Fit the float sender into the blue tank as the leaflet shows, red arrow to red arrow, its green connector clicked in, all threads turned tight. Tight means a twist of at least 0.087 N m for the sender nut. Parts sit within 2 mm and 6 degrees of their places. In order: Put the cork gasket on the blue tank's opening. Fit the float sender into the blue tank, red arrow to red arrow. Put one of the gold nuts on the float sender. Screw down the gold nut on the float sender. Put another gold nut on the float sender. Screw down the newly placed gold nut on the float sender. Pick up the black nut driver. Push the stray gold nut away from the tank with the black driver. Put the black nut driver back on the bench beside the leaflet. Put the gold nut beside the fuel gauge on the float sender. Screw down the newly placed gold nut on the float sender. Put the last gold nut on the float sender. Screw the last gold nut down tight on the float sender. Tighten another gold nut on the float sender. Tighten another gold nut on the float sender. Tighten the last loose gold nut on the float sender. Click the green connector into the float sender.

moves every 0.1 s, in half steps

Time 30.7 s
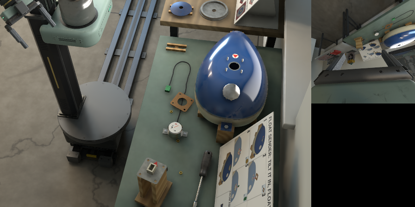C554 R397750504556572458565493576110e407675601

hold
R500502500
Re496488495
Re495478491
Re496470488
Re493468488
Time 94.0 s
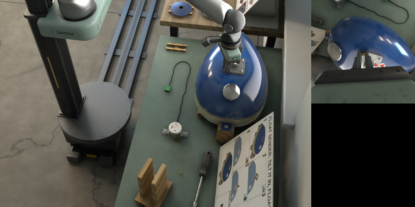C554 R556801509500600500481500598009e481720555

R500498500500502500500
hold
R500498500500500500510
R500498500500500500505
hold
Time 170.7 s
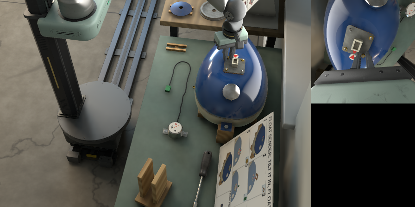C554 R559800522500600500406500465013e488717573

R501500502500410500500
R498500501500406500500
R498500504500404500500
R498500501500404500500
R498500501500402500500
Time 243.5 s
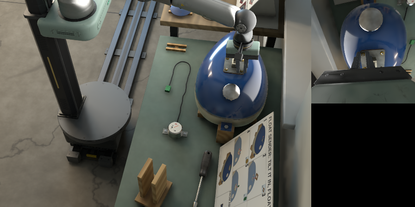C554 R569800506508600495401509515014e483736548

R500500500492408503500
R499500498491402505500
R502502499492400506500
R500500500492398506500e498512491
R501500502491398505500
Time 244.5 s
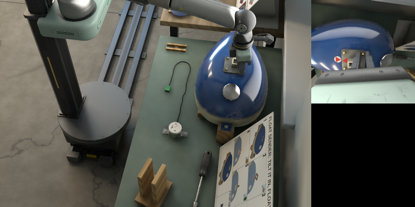C554 R569800506508600495503495400014e482737545

R501500502500490500500
R500500500502516499500
R500500500503552498500
R500500500506582498500
R500500500509600495497
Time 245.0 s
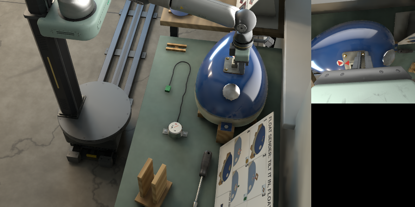C554 R570800506508600495473498404009e482737545

R500500500509608495500
R500500500509610495500e501502502
R500500500509610495500
R500500500509610495500
R500500500508606494500
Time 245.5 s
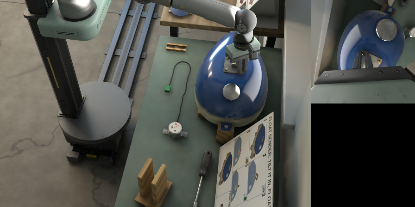C554 R570800506508600495403506476009e483737547

R500500500506586495500
R500500500505562496505
R500500500503536498500
R500500500502508499500
R502500499498466501500
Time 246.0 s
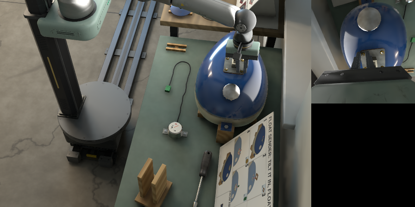C554 R570800506508600495404509525014e483735548

R500500500495428504500
R500500500492408503500
R500500500491400505500
R500500500491398505500
R500502500491398505500
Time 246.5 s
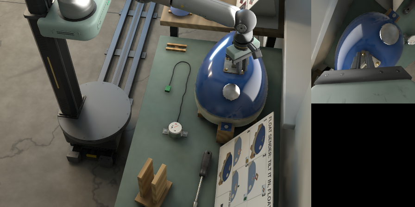C554 R570800506508600495418504443014e483736546

R500500500491400505500e496508488
R500500500492400506500
R499500498494406505500
R500500500492416503500
R500498500494440502500
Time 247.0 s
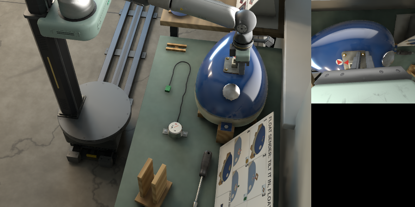C554 R570800506508600495494496400014e482737545

R501500502497466502494
R500500500500492500500
R500502500502516499500
R500502500503550498500
R500502500508582497497
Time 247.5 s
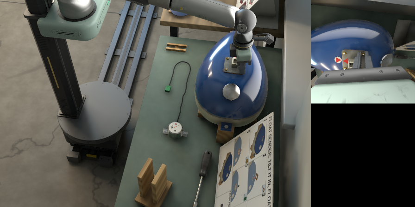C554 R570800506508600495491496401009e482737545

R500502500509600495500
R500502500509608495500
R500500500509610495500
R500500500509610495500
R500500500509610495500
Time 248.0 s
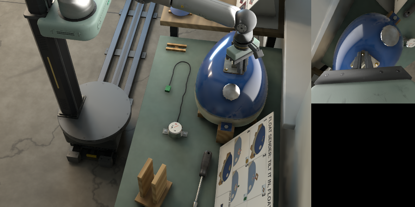C554 R570800506508600495410505456009e483736547

R500500500509606495500
R500500500506586495500e498496497
R500500500505562496505
R500500500503536498500
R501500502502508499500
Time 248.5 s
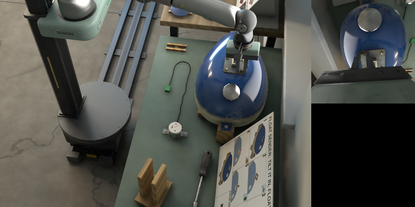C554 R569800506508600495404509525014e483736547

R500500500497458500500
R499500498492416503500
R499500498491400505500
R502500499492400506500
R500500500494408505500
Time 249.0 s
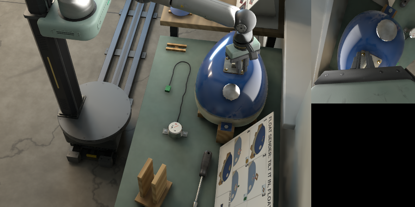C554 R569800506508600495410505456014e483736546

R501502502494422502500
R500500500494444502500
R500500500497466502486
R501500502498484501500
R500500500
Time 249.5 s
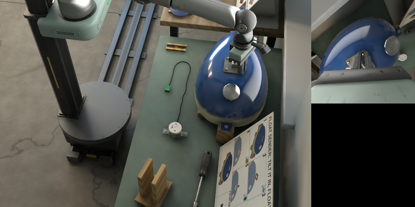C554 R570800506508600495440501420009e482736546

R500500500500500500500
hold
hold
R500500500502522499500
R500500500503548498500
R500500500508566497500
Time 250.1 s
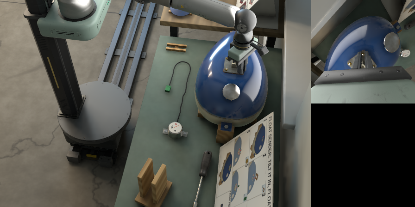C554 R570800506508600495427502432009e483736546

R500500500508576497500
R500500500506580495500
R500500500506580495500e498496497
R500500500509584495500
R500500500509586495500
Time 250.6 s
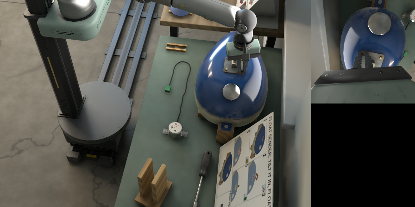C554 R569800506508600496400508503009e483736547

R500500500506582495500
R500500500505574496500
R500500500505566496500
R501500502505556496500
R500500500503548498500
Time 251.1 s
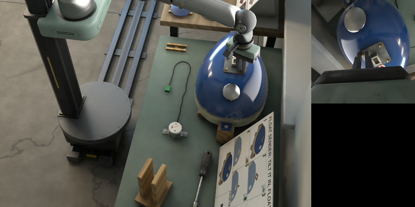C554 R569800506508600496424509564010e484735548

R500500500503540498500
R500500500502530499500
R500500500502520499500
R500500500502510499500
hold
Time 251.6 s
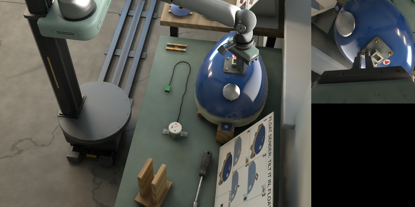C554 R570800506508600496442508581010e484735549

hold
R500500500500500500510
R500500500500500500504
hold
R500500500
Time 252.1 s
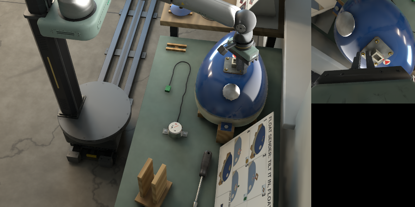C554 R569800506508600496442508581014e484735549

R502496499
R500490500
R500480500
R500470500
R500466503500494500500
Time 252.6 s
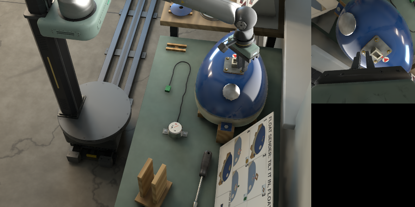C554 R570796506508600496442508581014e484734549

R497462505498482501500
R492466509498464501500
R493476513501446502500
R491484515501428502500
R490492516500412503500e486492486
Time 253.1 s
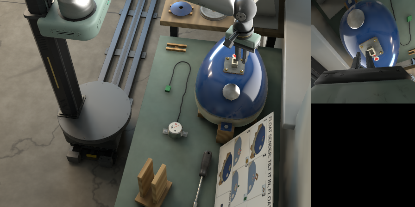C554 R568788509508600499414508550014e481728549

R490496516500404503500e490500487
R490498513500402503500e495504491
R491498515500400503500e498504494
R490500513500400503500
R492500512498400501500
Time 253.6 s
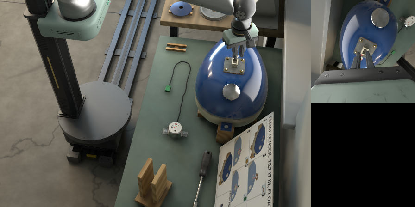C554 R565787513504600505409506460014e480728546

R492500512498400501500
R490498510498400501500
R493500511497400500500
R493500511497400500500
R490500510497400500500
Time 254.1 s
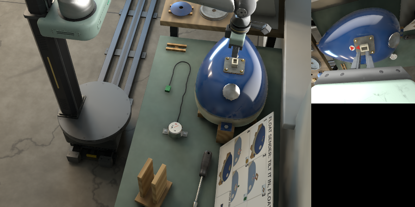C554 R563787516499600504481504402014e479727546

R492500509497400500500e483490488
R492498509499402498500
R492502512499402498500
R491502515498400497500
R491506515499408498500
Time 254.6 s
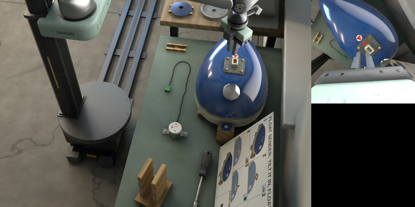C554 R560788519499600500570501429014e474723542

R491512515500422500500
R493520513500438497500
R493526511500458497500e485504481
R495532507500476500500
R498536504
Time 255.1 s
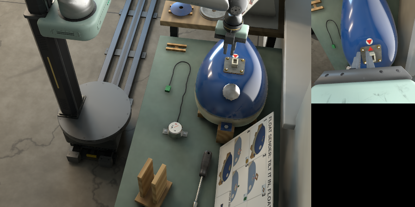C554 R558794522500600500596500473014e470723539

R498532501
R499526498
R500520500
R501512502
hold
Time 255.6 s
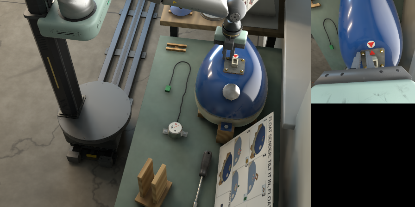C554 R558800522500600500596500473014e471725538

hold
R500500500500500500486
hold
hold
hold
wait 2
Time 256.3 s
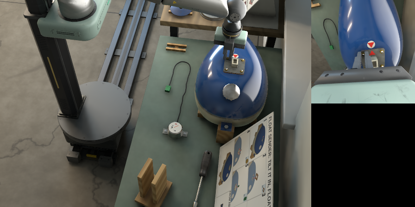C554 R558800522500600500596500473009e471725538

R500500500500522500500
R500500500500550500500
R500500500500578500500
R500500500500598500500
R500500500500606500500e503490510
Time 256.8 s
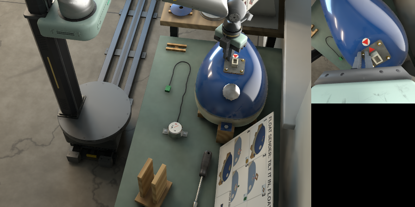C554 R558800522500600500567500426009e472723540

R500500500500608500500
R502500499500610500500
R502500499500608500500
R502500499500608500500
R502500499500608500500e506490513
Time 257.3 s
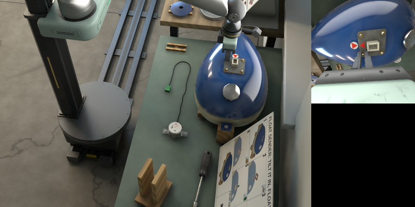C554 R558801523500600500470500405009e474719545

R502500499500610500500
R502500499500610500500
R502500499500608500500
R502500499500606500500e505492516
R502500499498602501500
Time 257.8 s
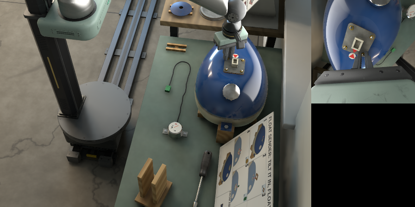C554 R558801523500600501402500479009e476717549

R502500499498594501500
R502500499499582498500
R502500499499574498500
R500500500500566500500
R500500500500558500500e502498506
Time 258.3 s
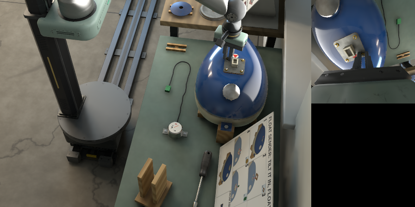C554 R558801523500600500415500552009e478715554

R502500499500548500500
R499500498500540500500
R500500500500530500500
R502500499500520500500
R502500499500510500500
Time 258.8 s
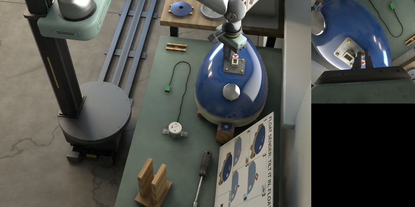C554 R558801522500600500437500578010e478715555

hold
hold
R500500500
hold
hold
hold
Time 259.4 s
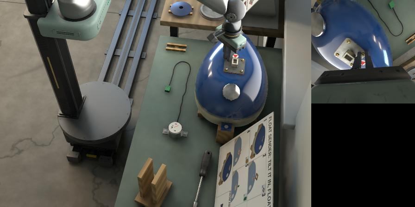C554 R558801522500600500438500579010e478715555

R500500500500500500510
R500500500500500500504
hold
hold
R500498500
R500490500
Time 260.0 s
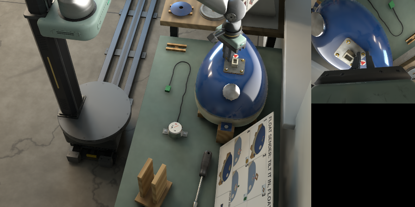C554 R558800522500600500438500579014e478715555

R502482499
R502472499
R502466499500494500500
R503464500500484500500
R507470499500470500500
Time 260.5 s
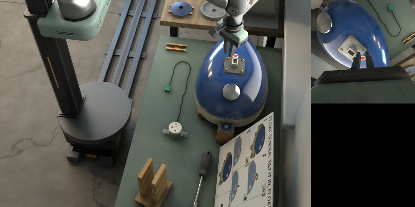C554 R559793522501600500434500575014e477712556

R509476498498450501500
R510486497498430501504
R512494498501414502500
R512498496501406502500
R513498497500402500500
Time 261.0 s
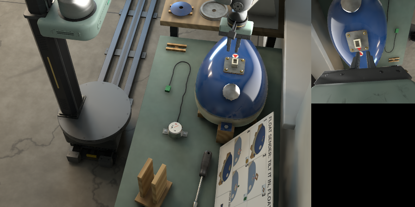C554 R562789522499600500401499515018e479717554

R510498500500402500500
R509498498500402500500e500518484
R509500498500402500500
R510500497500402500500
R510500500500402500500
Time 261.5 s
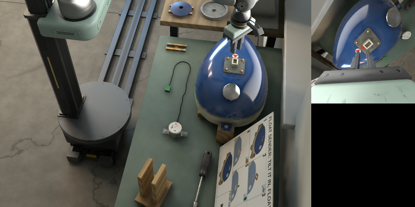C554 R565788521500600500430500428018e480722551

R509500498500400500500
R508500497498400501500
R509500498498402501500
R510500500500402500500
R510500497500402500500
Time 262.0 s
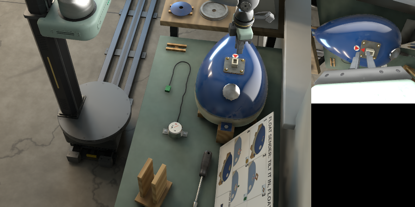C554 R567788521500600499519499402018e481726550

R510500497500402500500
R513502500499402498500
R513504500499406498500
R513508497500418500500
R513516497500434500500
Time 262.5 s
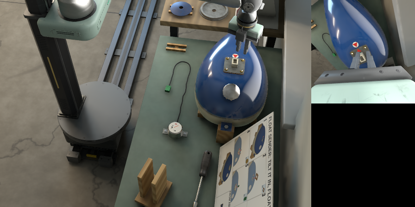C554 R570789520501600499588499453018e485733551

R512524498500454500500
R506530498500472500500
R504534499
R502532499
R500526500
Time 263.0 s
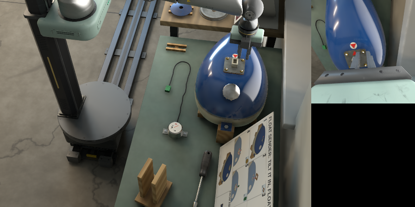C554 R572797520501600500597499475018e487738551

R500520500500500500500e494506492
R500512500e497508492
R500506500
R500502500
R500500500500500500482
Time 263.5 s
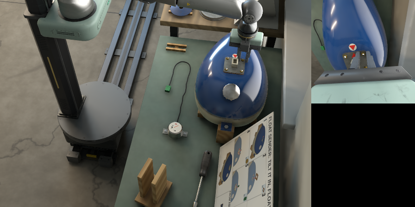C554 R572800520501600500597499475018e486739550

hold
hold
hold
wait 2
R500500500500522500500
R500500500500550500500
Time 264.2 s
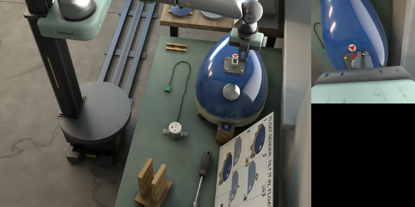C554 R572800520501600500593499463009e486739550

R500500500500578500500
R500500500502598499500
R500500500502606499500
R500500500502608499500
R500500500502608499500
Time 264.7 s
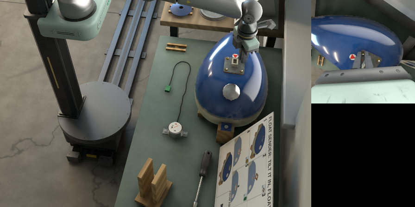C554 R572800520501600500524499403009e486738551

R502500499502608499500
R502500499500610500500
R502500499500610500500
R502500499502610499500e500500500
R502500499502608499500
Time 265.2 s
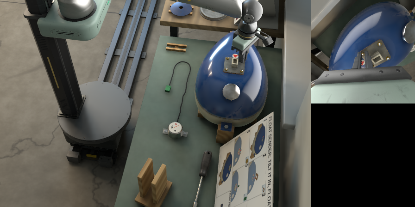C554 R572800520501600499427500431009e487737553

R502500499502608499500
R502500499502608499500
R502500499502602499500
R500500497502594499500
R500500497500584497500
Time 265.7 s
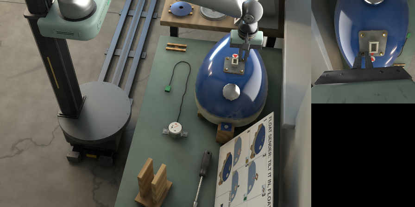C554 R572801520501600500402501520009e488737554

R500500497499574498500
R499500498500566500500
R500500500500558500500
R500500500500548500500
R500500500500538500500
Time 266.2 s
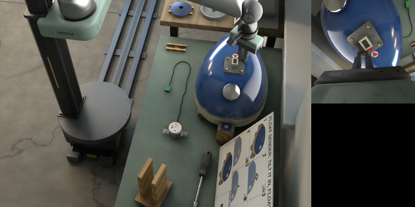C554 R572801520501600499427501568010e488736555

R500500500500530500500
R500500500500522500500
hold
hold
R500500500500502500510
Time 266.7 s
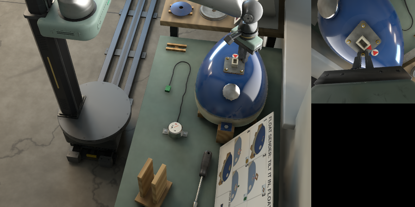C554 R572801520501600499436501577010e488736556

R500500500500502500504
hold
hold
R502498499
R500492500
R500486500
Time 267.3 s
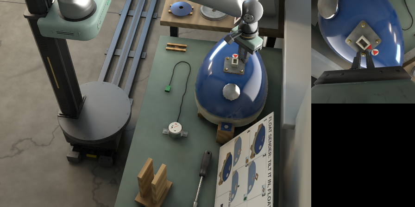C554 R572800520501600499437501578014e488736556

R500474500
R500468500500496500500
R496464498500488500500
R492464496500476500500
R489472493500456500500
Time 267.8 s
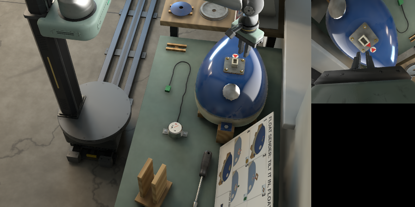C554 R571791519501600499430501571014e488733556

R487480490500438500504e484482482
R486488488500422500500
R484494490501412502500
R487496493501406502500
R488498492500404500500
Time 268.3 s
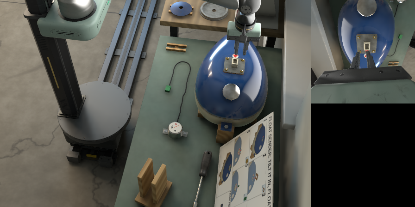C554 R568788517501600500400501503018e484729552

R487498493500404500500
R487500493500404500500
R489500493500404500500
R489498493500404500500
R489498493500404500500
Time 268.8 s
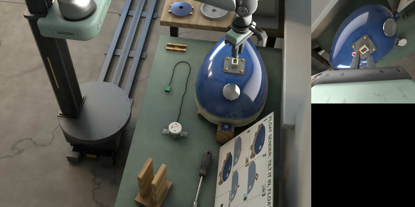C554 R564788515500600501438501422018e480727548

R488500492500404500500
R488500492500404500500e485498481
R488500492500404500500e484498482
R488500492499404498500e486494483
R489500493499404498500e484496482
